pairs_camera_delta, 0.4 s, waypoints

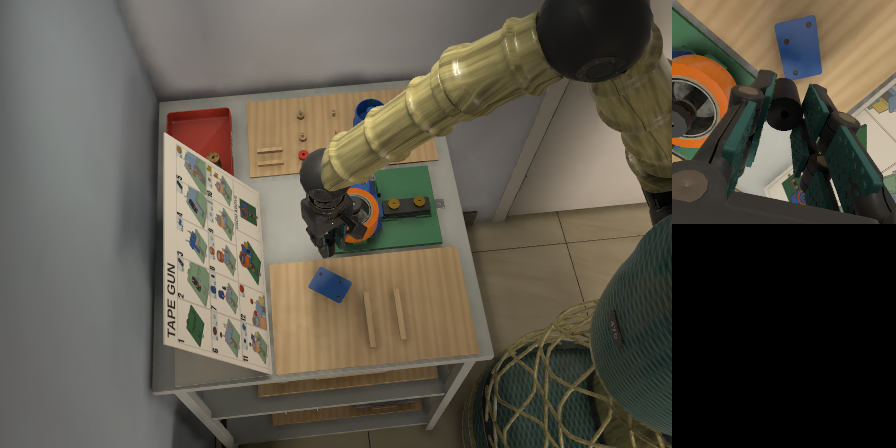R -16 29 1265, 0 47 88, -85 47 -25, 24. Base. Camera 1286, -1 -46 -89

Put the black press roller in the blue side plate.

position x=+45 y=-133 z=+45 rotation rx=+0.2 ry=+5.5 rz=+9.5 grip=-9 | base forward=+0 left=+0 turn_left=+0.0
